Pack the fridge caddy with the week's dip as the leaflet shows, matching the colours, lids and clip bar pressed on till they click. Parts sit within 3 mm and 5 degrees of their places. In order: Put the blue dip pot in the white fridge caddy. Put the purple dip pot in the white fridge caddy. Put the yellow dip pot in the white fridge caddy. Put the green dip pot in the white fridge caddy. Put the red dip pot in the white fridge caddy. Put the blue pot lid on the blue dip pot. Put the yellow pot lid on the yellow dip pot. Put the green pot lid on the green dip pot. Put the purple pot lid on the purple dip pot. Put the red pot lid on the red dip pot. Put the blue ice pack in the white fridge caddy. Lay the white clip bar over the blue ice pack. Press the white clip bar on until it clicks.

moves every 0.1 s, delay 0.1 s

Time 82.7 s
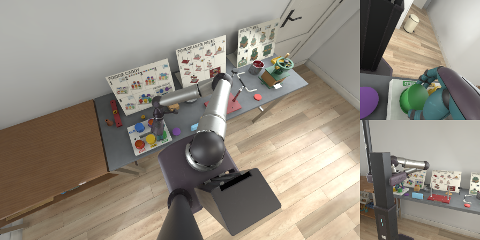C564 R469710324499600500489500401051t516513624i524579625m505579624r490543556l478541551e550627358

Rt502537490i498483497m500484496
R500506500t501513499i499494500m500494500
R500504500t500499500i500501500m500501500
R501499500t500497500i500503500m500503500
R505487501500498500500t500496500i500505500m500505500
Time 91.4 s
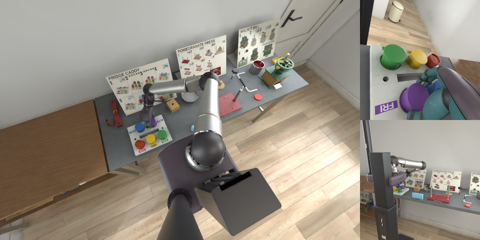C565 R449709346500600499470499405062t516508624i525585626m505585625r490543556l478542551e536628361

R505439500500509500500t499494500i499507500r500499503l500499503e520466500
R513436503500513500500m500499500r500501504l501499505e531464496
R523439506500517500500e542466491
R537448510500522500500r500501503l501500504
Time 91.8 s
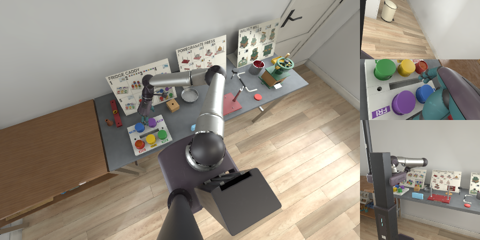C565 R451690347500600500461500408090t515494624i524599626m506599625r490541562l478539556e543617361

R549460513500526500500t500501500r500500502l500500502
R558474516500529500500e571478464
R562486518500532500500r500499501e574486455
R564494518499534500500e571489448
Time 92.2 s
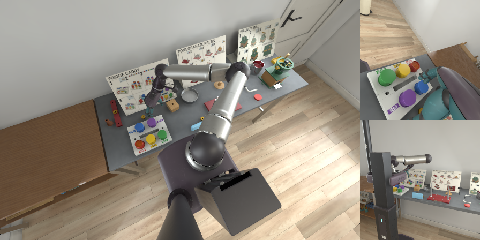C565 R466675351500600500436500423088t515495624i524599626m506599625r490541565l479539559e564607352

R565498518499536500500r500499501e566489442
R566500518500537499500e559489438
R565500518500537499500e551487436
R565500518500538499500e543486435
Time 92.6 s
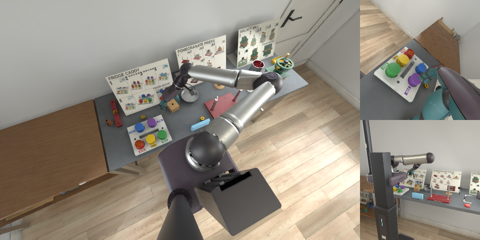C565 R488673358499600499410499456088t515495624i524599626m506599625r490540566l479539560e587603333

R565500518500538500500
R565500518500538500500
R565500518500538500500
R565500518500538499500e515483446
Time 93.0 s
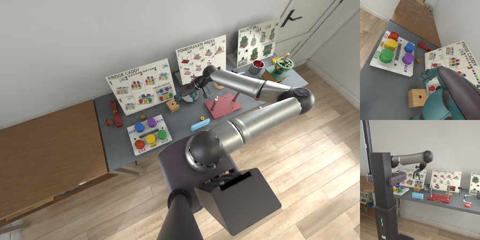C564 R511673364499600499400499501088t515495624i524599626m506599625r490540566l479539560e600598310

R565500518500537499500e511483450
R564500518500536499500e507484456
R565500519500536499500
R565500519501535499500
